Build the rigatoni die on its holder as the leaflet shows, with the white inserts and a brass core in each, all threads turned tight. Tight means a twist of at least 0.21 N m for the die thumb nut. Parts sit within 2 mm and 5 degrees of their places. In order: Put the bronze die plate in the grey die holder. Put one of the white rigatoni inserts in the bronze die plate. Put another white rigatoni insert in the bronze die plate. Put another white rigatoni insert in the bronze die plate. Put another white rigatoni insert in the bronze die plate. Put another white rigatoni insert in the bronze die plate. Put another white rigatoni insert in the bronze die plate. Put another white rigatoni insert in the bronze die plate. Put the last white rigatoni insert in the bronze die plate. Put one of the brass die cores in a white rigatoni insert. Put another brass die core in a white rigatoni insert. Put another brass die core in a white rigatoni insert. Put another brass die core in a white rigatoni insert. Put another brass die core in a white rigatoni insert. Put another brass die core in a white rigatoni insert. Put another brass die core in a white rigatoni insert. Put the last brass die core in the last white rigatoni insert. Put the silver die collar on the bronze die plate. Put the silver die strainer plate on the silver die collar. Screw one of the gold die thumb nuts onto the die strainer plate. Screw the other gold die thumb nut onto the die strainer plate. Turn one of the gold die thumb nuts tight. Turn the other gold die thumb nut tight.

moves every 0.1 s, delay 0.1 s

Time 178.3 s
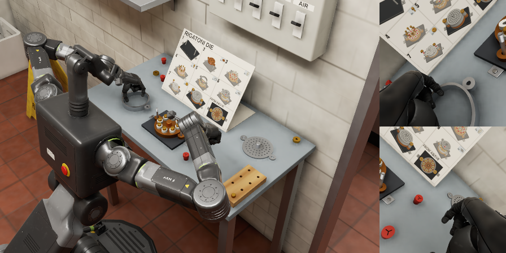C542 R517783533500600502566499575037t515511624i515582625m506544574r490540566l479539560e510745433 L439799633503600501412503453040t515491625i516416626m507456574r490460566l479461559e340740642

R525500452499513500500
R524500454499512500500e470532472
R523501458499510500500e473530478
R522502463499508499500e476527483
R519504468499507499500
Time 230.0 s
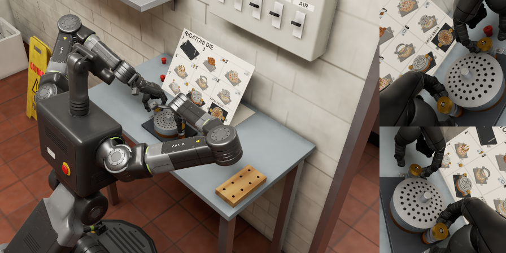C542 R492790573500600500513500599036t516522625i525575627m506572625r490543556l478542551e525726480 L463790602501600500404501470037t515477624i524427625m506424626r490459565l478460559e379721643

R511500491i498491498m499494498 L497499485i499507499m500508499r500501501e508495497
R510500494i498488498m500501501 L499500487i500498501m500510498e510495496
R509500500i498485497m501504502 L504500490i500494501m499512497
R503499511i499486497m501505502 L513499500i500494501m499511497
R497499520 L518499510m500504499
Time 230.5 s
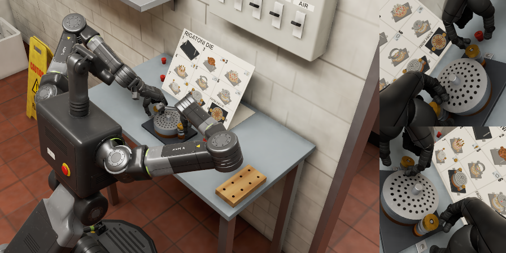C542 R498790572500600500513500599030t516522625i523567625m506567624r490543556l478542551e525727476 L465790596500600500404500471030t515477624i524432625m506432624r490460566l478460559e385718641

R492499520 L514500515m500497501
R489499514i500505501m500501500r500499502l500499501 L506499515
R489498504t499501500i501508502r500498506l501497503 L498498511m500496501
R489498498l501498505 L493498508
R487498497t504504500e498495504 L492499510t496498500
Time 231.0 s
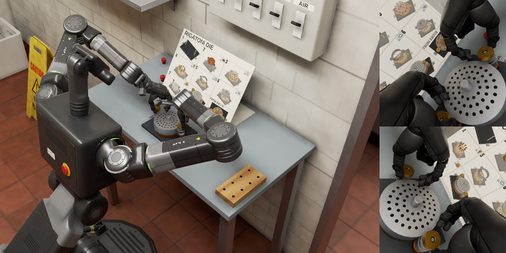C542 R494790578500600500513500599034t511520625i524569625m506570625r490541560l479539554e525726485 L469790602500600500404500471033t519478625i523430625m506430625r490460566l478460559e385720642

R486499500t505504499r500500502 L494499512t495498500
R487499505t506505499i500501500 L498499514t493497499
R489499507t506507499 L501499514t493495499
R489498504 L499499513t493492498
R487498498t503509499 L493499511t496490498e487500501
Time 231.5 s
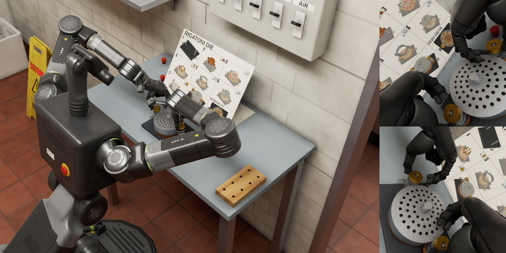C542 R488790579500600500513500599036t517519625i524570625m506570625r490541562l479540556e525725488 L468790607500600500404500471038t513482625i523430625m506430625r490460566l478460559e381722643

R487499486t501507499 L482499505t500492499e479501502
R489499477t498500500m500501500r500500501l500500502 L474498498t503500500e477502501
R496498479t497497501r500500502 L480498493t503502501e486500500
R504499489 L492499490t503503501
R510500499r500500502l500500502 L503500490
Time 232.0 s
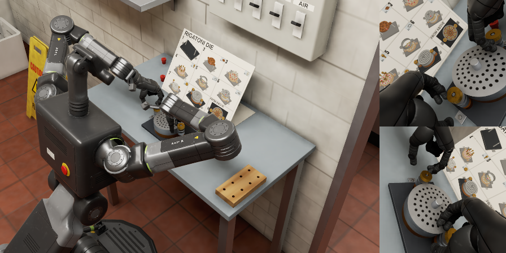C542 R484790573500600500513500599031t516525624i524570625m507571625r490541564l479540558e525724484 L460790608501600500404501471032t514475624i523428625m506430625r490460566l478460559e372722644

R513500502 L508500488i501503500
R516500500m499498500r500499501 L507500484
R516500495 L505500481i502505499
R516499495m498494500 L504500480i502508499
R515499496m498492499 L503499482i501511499
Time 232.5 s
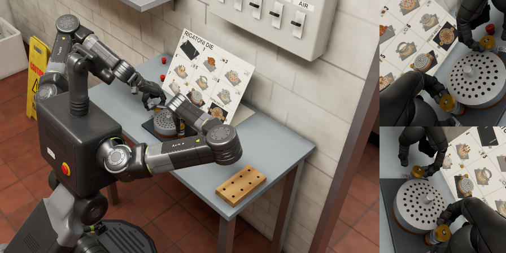C542 R490790573500600500512500599036t515523625i524573626m507576626r490540565l478540559e525726481 L463790604501600500405501470036t515477624i524424626m506428625r490460566l478460559e378721643

R513500494i499495500m499492499 L500499483i500509499
R511500492i498492499m500497499e499501490 L497500484m501508499
R510500494i498490499m501501500 L500500485i499498500m501510498
R509500500i498488498 L505500489i499496500m500512497e513497497
R504499511i499488498m501502500 L513499500m499511497e512497497
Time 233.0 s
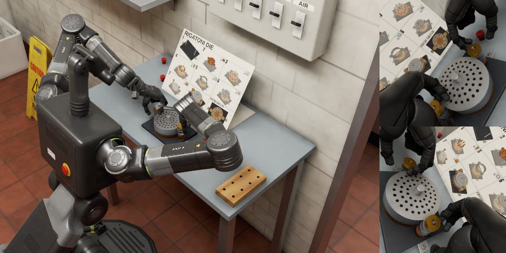C542 R497790571500600500513500599033t515523625i524574626m506569625r490540565l478540559e525727476 L464790596500600500404500471032t515477624i524433625m507427626r490460566l478460559e384720642

R498499520i499492498 L518499510m500503499e509499498
R492499520i500501500m500501500 L514500515m500497501
R489499514i501505501 L506500515
R488499504r500500501 L498499511
R488498498 L493498508
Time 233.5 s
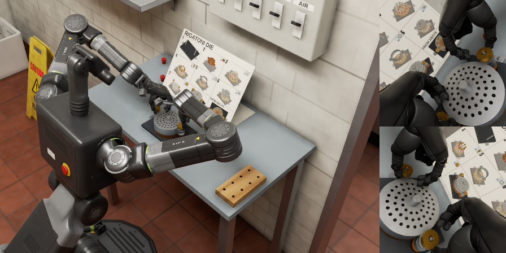C542 R495790579500600499513501599034t512521625i523569625m506570625r490540565l478540559e525725484 L470790601500600500404500471033t518478625i523430625m506431625r490460566l478460559e387719641

R487499497 L492499509t496499499
R486499500t506503499 L493499512t494499499
R487499505t507504499 L497499514t492498499
R489499507t507506499 L501499514t492495499
R488499505t506509499 L499499513t493492499
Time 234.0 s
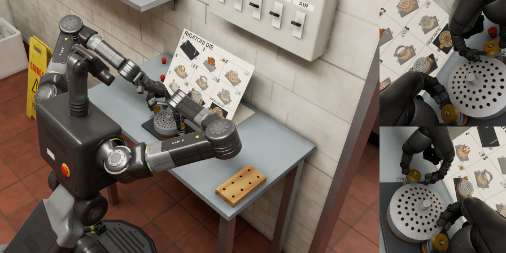C542 R489790579500600500513500599037t514518625i524570625m506570625r490540566l478540559e525725487 L468790606500600500404500471038t516483625i523430625m506430625r490460566l478460559e381721643

R487499498t503510499 L493499511t496491499
R487499486t500506500 L482498505t500494499
R489498476t497499500e500496483 L474498498t503500500
R496498479t497497501e500498483 L480498492t504502501e485498500
R505499489 L492499490
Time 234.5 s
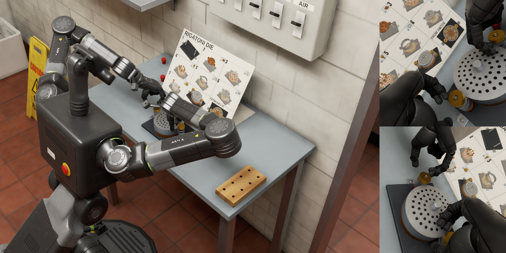C542 R484790574500600500513500599029t517526624i524570625m506570625r490540566l478540559e524724486 L461790609500600500404500471030t513475624i523430625m506430625r490460566l478460559e373723644

R511500498t499498500 L504500490i500501500
R513500502 L508500488i501503500
R515500500 L507499484i502504500
R516500495m498496499 L505500481
R516499494m498494499 L504500480i502508499
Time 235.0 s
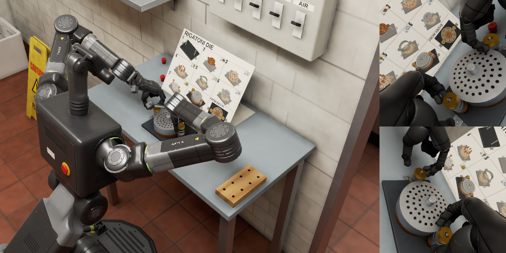C542 R489790574500600500512500599034t515523624i524570625m507576626r490540566l478540559e525725482 L462790605501600500405501470035t515477625i523423626m506430625r490460566l478460559e376721644

R515499496m499492498 L503500482i500510499
R513500494m500492498 L500500482i499509499
R511500492i498493499m500496499 L497500484m500507499
R510500494i498490498m500501500 L500500486i500499500m500510498
R509500500i498488498 L504500490i500496500m500512498
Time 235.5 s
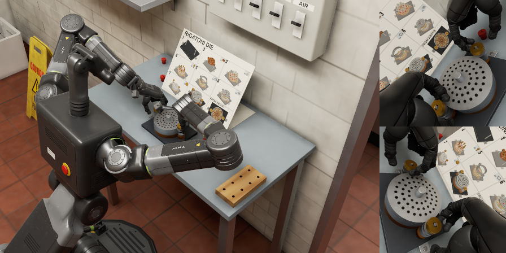C542 R496790572500600500513500599034t515523624i524578626m506567624r490540566l478540559e525727476 L464790598501600500404501471033t515477625i524434625m506422627r490460566l478460559e383720642

R504500511i499488498 L512500499m500511497e512497497
R498499520i499492499m500501500 L518499509m500504499
R493499520i500500501e499493523 L515499515m500498500
R489500513i501504501 L506500515m500496501
R488499504i501505501 L498499511m500496501
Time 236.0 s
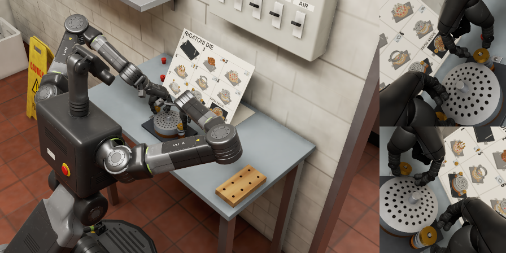C542 R496790578499600500513500599030t515523624i523566625m506570625r490540566l478540559e525726482 L470790600500600500404500471030t515477625i524430625m506433624r490460566l478460559e387719641

R488497498 L493498508
R487498497 L492498509
R486499501t506503501 L494499512t494499499
R487499505t507504501 L498499514t493498499
R489499507t507506500 L501499514t492495499
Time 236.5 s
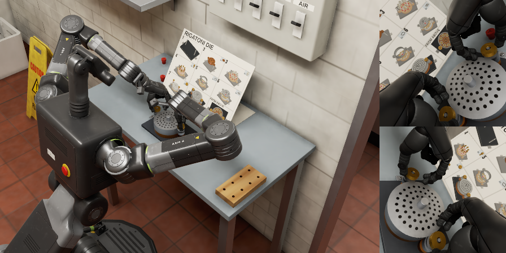C542 R490790578500600500513500599037t513517625i524570625m506570625r490540566l478540559e525725487 L468790605500600500404500471038t518483625i524430625m506430625r490460566l478460559e382721643

R494499506t506509499 L502499509t493492498
Rt503510499 Lt496490498
Rt501510499 Lt499490498
R500498499t499509498 Lt501491499
Rt498508498 Lt503492499
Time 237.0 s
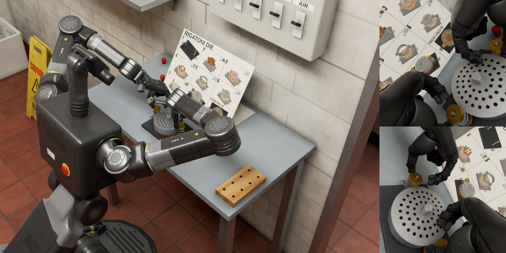C542 R488790580499600500513501599032t520522625i524570625m506570625r490540566l478540559e524724489 L468790608500600500404500471034t510479624i524430625m506430625r490460566l478460559e381722643

R498498499t497507498 L499498501t504492500
R493498498t496505499 L495498505t505493500e492498500
R491498497t495504499 L494498506t505493500
Lt504496500
Rt499497501 L498500500t502503500
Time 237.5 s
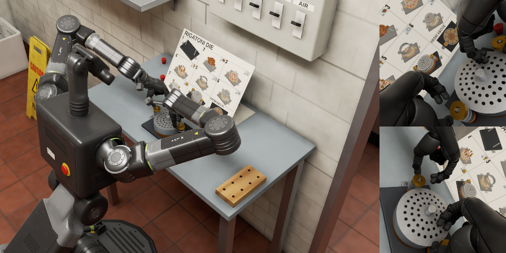C542 R486790579500600500513500599026t515529623i524570625m506570625r490540566l478540559e524724489 L467790610500600500404500471026t515471624i524430625m506430625r490460566l478460559e378721644

R499499499t500495501 Lt500505500
Rt500495501 Lt500505500
R499499498 L498499499
R495499489 L488499499
R492499478 L477500498
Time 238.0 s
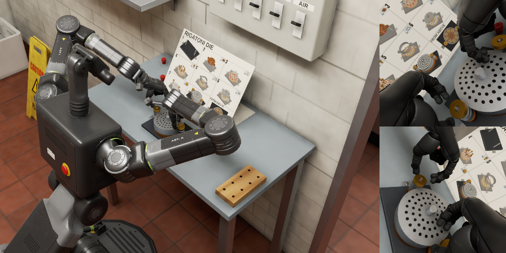C542 R486790579500600500513500599031t515524624i524570625m506570625r490540566l478540559e524724489 L466790610500600500404500471031t515476624i524430625m506430625r490460566l478460559e378722644

R496499479 L480500494
R503499488 L491499491
R509500498m500500501e500499493 L502499490
R513500502500500500500 L507499488
R516500500 L507499484i501503500
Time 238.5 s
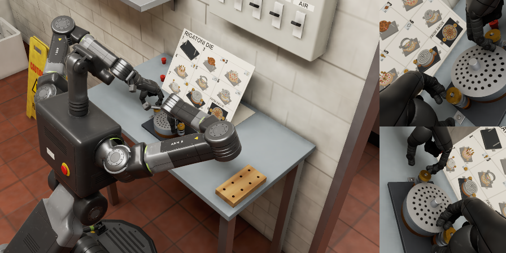C542 R485790573500600500512500599032t515524624i524570625m507572626r490540566l478540559e525724483 L460791608501600500405501470033t515476624i523427626m506430625r490460566l478460559e373722644

R517500496 L505499481i501505500
R516500495m499494498 L504499480i501508499
R515500496m499492498 L504499481i501511499e515494497
R513500494m500492498 L501500482i500510498e513494497
R511500491i498493499 L498500484i499507499m501507499e509496498
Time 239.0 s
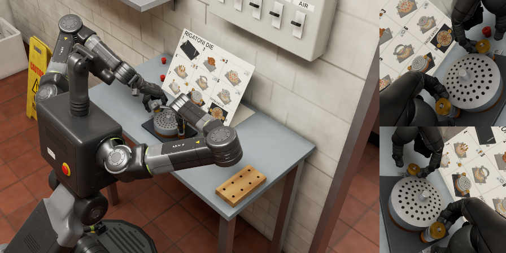C542 R493790573500600501512500599034t515524624i525576626m506570625r490540566l478540559e525726479 L464790601501600500404501470034t515476624i525431625m506423627r490460566l478460559e381720643

R510500494i498490499m500501500 L499500486i499499500m500510498e510497497
R509500500i498488498 L504500489i500496501m500512498
R504500510i499488498m500503500 L512499498m499511497
R498499520i499491498 L518499509
R493499521i500499500 L515499515i500499500m500498500
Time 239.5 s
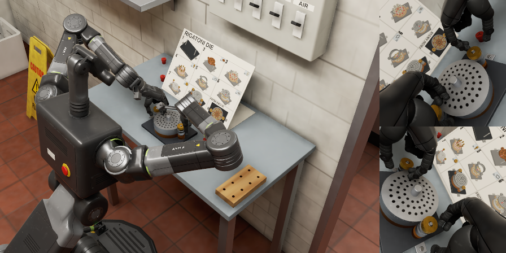C542 R497790574500600500513500599030t515523624i523566624m506570625r490540566l478540559e525727477 L467790597500600500404500471029t515476624i524430626m506434624r490460566l478460559e386719641

R490499514i501504501e498493519 L507500515m500496501
R488499504i501505501 L498499511
R488498498t502501500 L493498508
R487499497t505502500i500502500 L492499510t495499500
R486499500t507503500 L494499513t493499500
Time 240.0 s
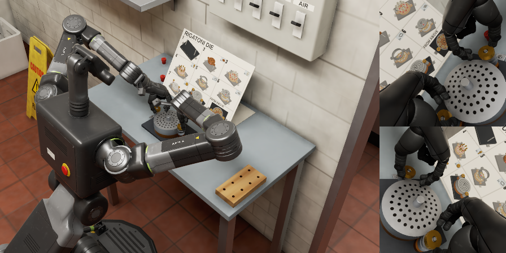C542 R493790578500600500513500599034t510521624i524570625m506571625r490540566l478540559e525725485 L469790602500600500404500471033t520478624i524430626m506430625r490460566l478460559e385720642

R487499505t508504499 L497499514t492498500
R488499507t507506499 L500499514t492494500
R489499505t506508499 L499499513t494492499
R488499499t503509499 L494499511t497491499
R487499487t500504499 L483499505t500495499
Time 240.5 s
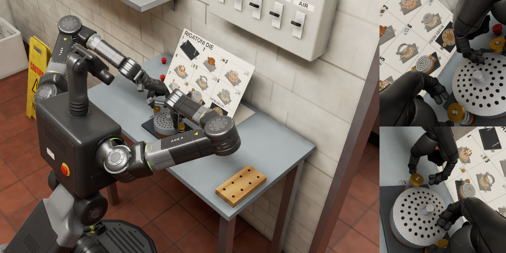C542 R487790580500600500513500599031t519524624i523571625m506571625r490540566l478540559e524724489 L467791609500600500404500471032t511477625i524430626m506430625r490460566l478460559e380722643

R488498476t497499500 L474498498t503500500e476501501
R495498478 L480498493t503502500e486498499
R504499488t497497501 L491499490t503502500
R510500498 L502500490
R512500502m500499500 L508500489t501501500
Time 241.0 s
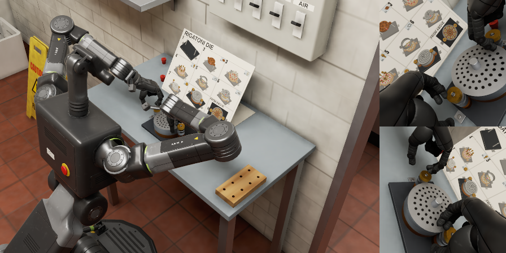C542 R485790573500600501512500599033t516523624i523571625m507572625r490540566l478540559e525725483 L460790608501600500405501470033t515476624i523427626m506430625r490460566l478460559e373722644

R515500500e500500494 L508500485i501504499
R517500496m499497500e499500492 L505499481
R517499495m499494499 L503499480i501507499
R515499496m498492499 L503500481i501510499
R512500494i499495500m499492499 L500500482i500510498
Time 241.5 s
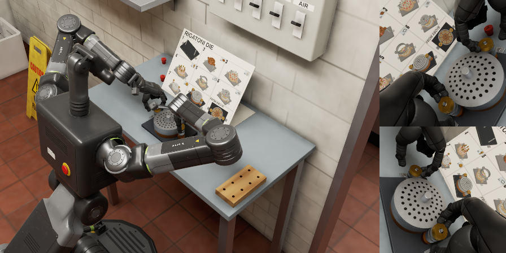C542 R492790573500600501512500599036t515523624i524575626m506573626r490540566l478540559e525725480 L463790602501600500405501470036t515477624i524426626m506425626r490460566l478460559e379720643

R511500492i499493500m499495499 L497500484m501507499
R511500494i499490499m501500500 L499500486i499499500m501510498
R510500499i499488498m501503500 L504500489i500496501m500512497
R504500510i499488498 L512500498i500496501m500512497
R498500520i499491498 L518500508e510498498
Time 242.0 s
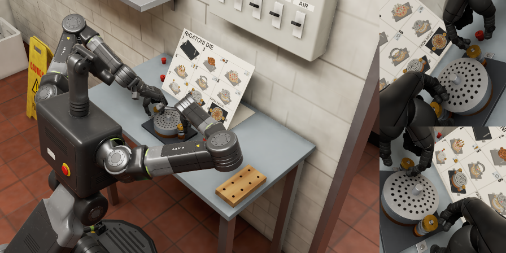C542 R498790573500600500513500599031t515523624i524568625m506570625r490540566l478540559e525727477 L466790596500600500404500471030t515477624i524431625m507433624r490460566l478460559e386719641

R493500521 L515500515m500499500e504500499
R490499514i500503501 L507499516m500496501
R488498504i500505501 L498499511m500495501
R488498498i501505501 L493498508
R487498497t504503500 L492499509t496498500
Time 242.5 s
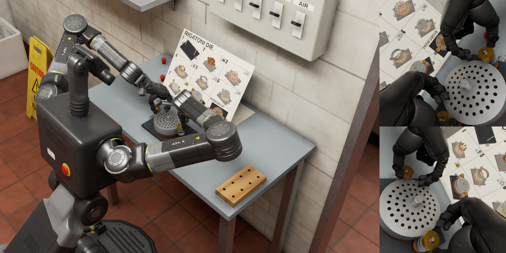C542 R494790578500600500513500599034t511521624i523569625m507570625r490540566l478540559e525725485 L469790602500600500404500471033t520478624i524430625m507430625r490460566l478460559e385720642

R485499500t506504500i500501500 L494499512t494498500
R486499505t507504500 L497499514t493497499
R488499507t507506499e497493512 L500499514t492495499
R489499505t506508499e497495511 L499499513t493492498
R488499499t503509498e498496506 L494499511t496491498
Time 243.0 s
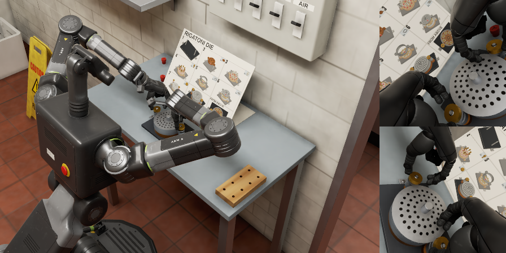C542 R488790579500600500513500599035t517520625i523570625m507570625r490540566l478540559e524724488 L468791607500600500404500471037t513482625i524430625m507429625r490460566l478460559e381721643

R488499486t500505499 L484499505t500494499
R489498476t497499500 L475499499t503500500
R495498479t497497501 L479498493t504502501
R504499489t497497501 L491498490t503503501
R510500498 L503499490
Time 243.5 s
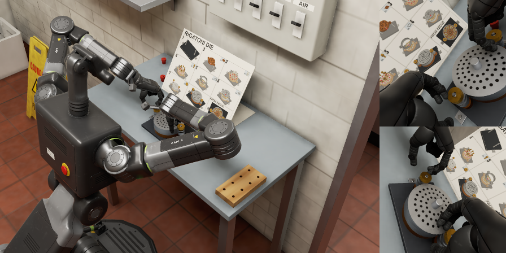C542 R484790573500600501513499599031t516525624i523570625m507571625r490540566l478540559e524723485 L460790609501600500404501471032t514476624i524428625m507429625r490460566l478460559e372723644

R512500502t499499500 L508500488
R515500500 L507500485i501503500
R516500496m498497500 L505499481i501505500e516494496
R516500494m498495499 L504499480i501508499e515492496
R515499495m498492498 L503500481i500510499
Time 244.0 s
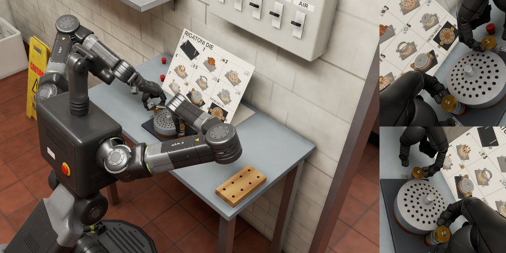C542 R490790573500600501512499599036t515523624i524572625m507576627r490540566l478540559e525725481 L463790604501600500405501470036t515477624i524424626m507428625r490460566l478460559e378721643

R513499494m499492498 L500500482i500510499m500504500
R511500492i499493499 L497500484i499507499m500507499
R511500494i498490499m501500500 L500500486i500500499m500510499
R510500499i498487499m501502501 L504500489i500496500m499512497
R504500510i499487498e500497511 L512499498m499512497
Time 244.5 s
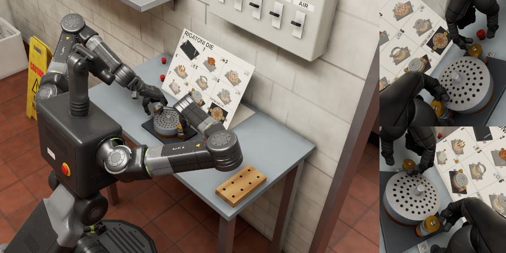C542 R497790571500600500513500599033t515523624i524575626m506568625r490540566l478540559e525727476 L464790597500600500404500471032t515477624i524434625m507426626r490460566l478460559e384719642

R498500520m500502500e499493524 L518499509
R493499521i501500500m500501500 L515500515m500498500
R489499514i500504501 L507500515m500495501
R488498504i500505501 L498498511
R488498498 L493498508
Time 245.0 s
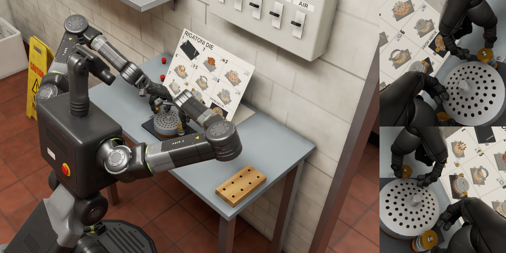C542 R495790579500600500513500599033t511521624i523568625m506570625r490540566l478540559e525724484 L470791601500600500404500471033t519478625i524430625m506430625r490460566l478460559e386720642

R487499497t505503500 L492499509
R486499500t506503500 L494499512t494498499
R487499505t507504500 L497499514t493496499
R488499508t507506500 L500499514t492494499
R488499505t506508499 L499499513t493491499e491498501
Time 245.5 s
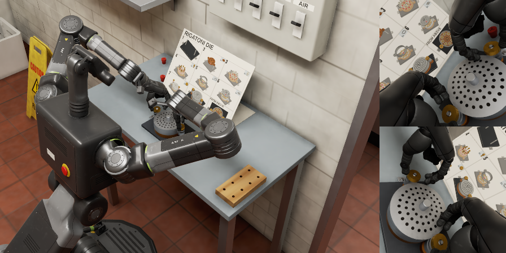C542 R489790579500600500513500599037t516518625i523570625m506570625r490540566l478540559e524724488 L468791606500600500404500471038t515483625i524430625m506430625r490460566l478460559e381722643

R488498500t503510499 L496499512t496490499
R491498497 L495499506t500494499
Rt498499500 L496499500t503500500
Rt497497500 L498498499500500500500t504503500
hold
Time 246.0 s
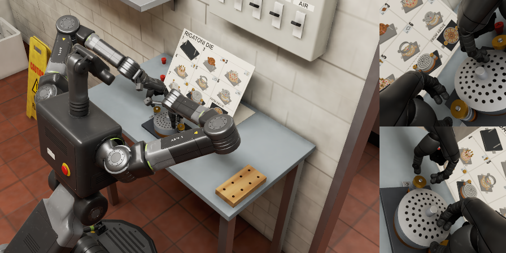C542 R486790579500600500513500599029t518526624i523570625m506570625r490540566l478540559e524723490 L466791610500600500404500471029t513474624i524430625m506430625r490460566l478460559e378722644

Rt498498500
R498500494 L494499499
R494500483 L483500498
R494500478 L479500495
R500499484 L486499492
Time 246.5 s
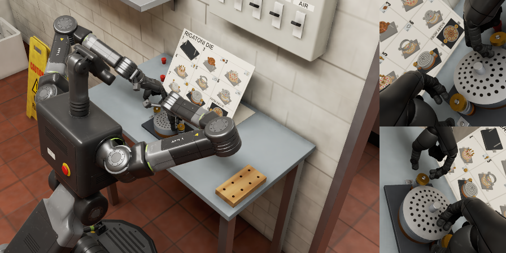C542 R484791575500600500513500599031t515524624i523570625m506570625r490540566l478540559e524723487 L462791610500600500404500471032t515476624i524430625m506430625r490460566l478460559e375722644

R507500493 L497499490
R511500500e499499496 L505500489t500500501
R514500501 L507499487
R517500498 L506499483i501505499
R518500495m498496499 L505499480
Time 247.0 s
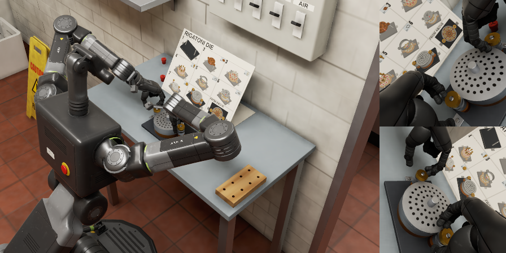C542 R488791574500600500512500599034t515523624i523570625m508576626r490540566l478540559e524724481 L462791606500600500405500470035t515477625i523424626m506430625r490460566l478460559e377721644

R517499495m498493498 L505499479i501509499
R515499495m499491498 L503499481i500510499
R514500493m500492498 L499500483i500508499m501504499
R512500492i498492499m500497499 L498500484m501508499
R511500496i498489498m500501500 L502500486i500498500m501510498e512495496
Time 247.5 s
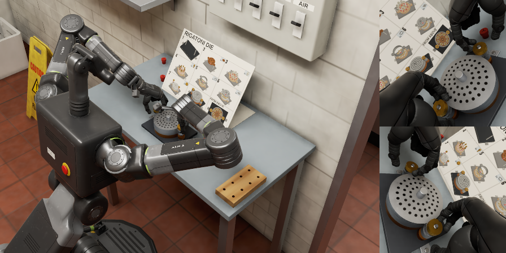C542 R495790572500600501512499599034t515523624i525578626m506567624r490540566l478540559e525726477 L464790599500600500404500470034t515477625i524434625m506422627r490460566l478460559e382720642

R507499504i499488498m501503501 L508500493i500496501m501511498
R501499516i499490498 L515499504m500508498
R496500522 L517499512i500498500m499500500
R491500519i500502501e499493522 L512500516m500497501
R488499509i501505501 L503499514m500496501
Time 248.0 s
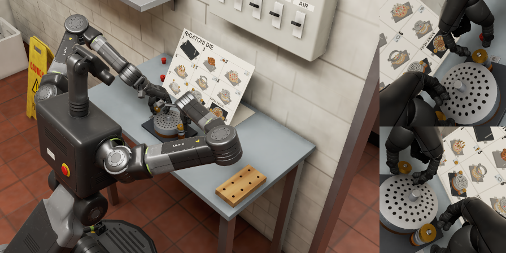C542 R497791577499600500513500599029t515523624i523565624m507570625r490540566l478540559e525726481 L470791599500600500404500471030t515477625i524430625m506433625r490460566l478460559e388719641

R488497500500500499500i501505501 L495498509
R487498497 L492498508t497499499
R486499498t506502500 L492499511t494499499
R486499502t507503500 L495499514t492499499
R487499506t508505500 L498499515t489499499
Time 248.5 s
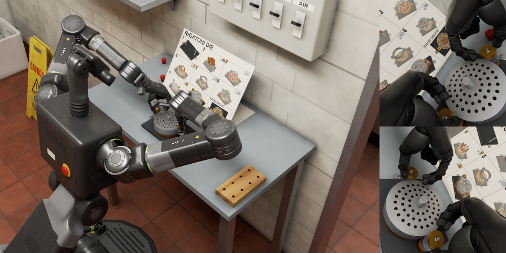C542 R492791577500600500513500599035t511520624i524570625m507570625r490540566l478540559e524724485 L469791603500600499404500471033t524478625i524430625m506430625r490460566l478460559e383721643

R488499507 L498500516
R487499504t504508500 L495500517t486495499
R491499498t501507499 L493499513t485490499e488500501
R500499491t498502500 L493499498t493492499e495496499
R509499488t497498500 L494498485t501498500
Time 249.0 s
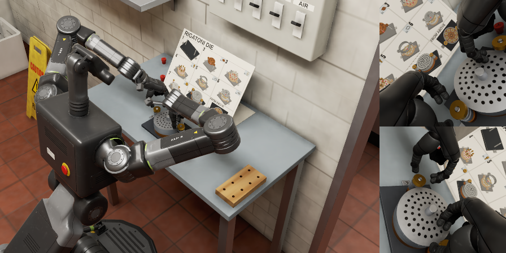C542 R487791579500600500513500599029t518526624i524570625m507570625r490540566l478540559e524723488 L466791609500600499404500471030t510475624i524430625m506430625r490460566l478460559e378722644

R513499489 L497498481t505501501
R511499493 L500499486
R506499497t499499500 L500500493
Lt501501500
hold
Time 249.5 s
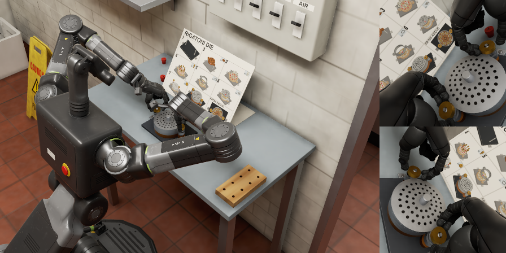C542 R491791575500600500513500599031t515524624i524570625m507570625r490540566l478540559e525725483 L466791603500600500404500471032t514476625i524430625m506430625r490460566l478460559e381721643

hold
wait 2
R499500500t500505500i500496500m500495500 L499500500t501494500i500504501m500505500
R499501500 L499501500
R499502500t500505500i500496500m500495500 Li500505500m500505500
Rt500499500i500496500m499500500 Lt500500499i500507500m500501500
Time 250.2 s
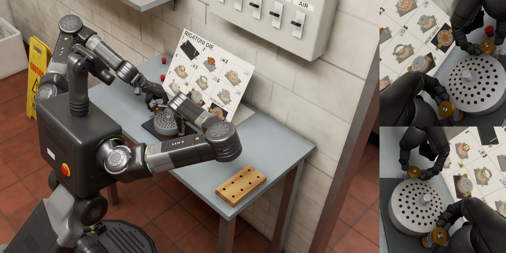C542 R491791576500600500513500599025t515526625i524567625m507567626r490540566l478540559e525725483 L466791603500600500404500471025t515473625i524433626m506433626r490460566l478460559e381721643

Ri500496500 Li500507500
Rt501509498i499497499m500495498r500500499 Lt501483496i498508498m500508497r500500499
Rt502526492i498490497m500487495r500500497l501500498 L499500499t503468489i497514495m499515494r500500497l501500498
R499499499501501500500t503529490i498489496m500487495 L499500499500502500500t505456479i496520490m499521490
R499499499501510500500t503529489i498487496m499486495r500500497l501500497e498495505 L499500499500510500500t504463484i497518492m499517492r500500497l501499497
